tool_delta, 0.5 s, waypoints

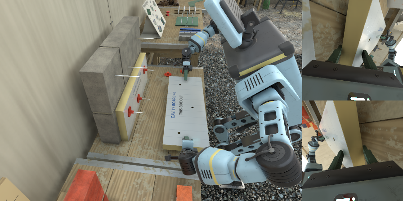R 213 802 1147, -11 56 -82, 7 83 56, 58. L 144 803 594, 11 55 83, 7 -83 55, 60. Base. Camera 862, -2 65 76, 100 4 0

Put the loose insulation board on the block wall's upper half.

R547399412496532455495 L553619441502530546494 B500500500
